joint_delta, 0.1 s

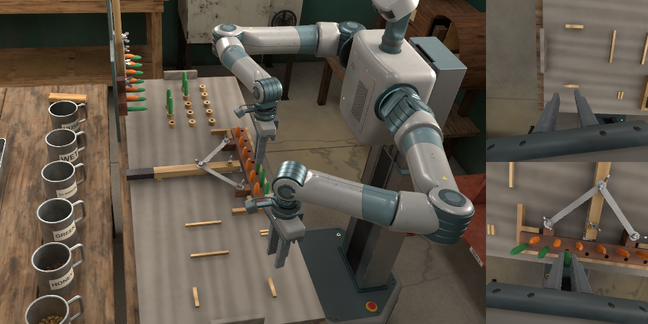R joints 88 10 -88 115 -91 92 -75, 446 57 118, 0 0 -100, 0 -100 0, 15. L joints 115 75 -111 105 -83 92 -141, 517 514 180, 0 -1 -100, 19 -98 1, 34. Torso joints 741. Base. Camera 861 1321 1204, -21 -74 -64, -97 21 8

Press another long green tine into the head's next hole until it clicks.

R484501486501478490500485 B500500500
